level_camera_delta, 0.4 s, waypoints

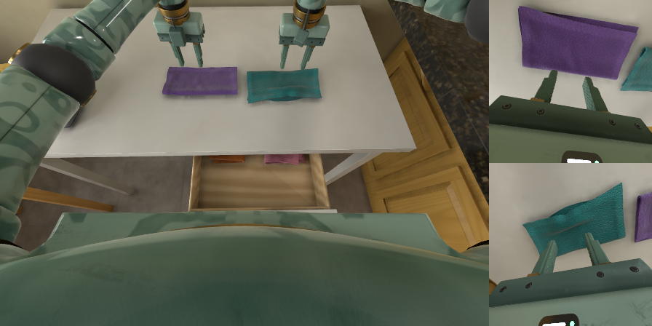R 144 396 469, 0 100 1, -100 0 6, 50. L -161 400 483, 0 100 -1, 100 0 -6, 46. Base. Head 0 69. Camera 1292, 0 93 36, 100 0 0

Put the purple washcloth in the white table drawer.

R500500500 L507562526506500500522 B500500500
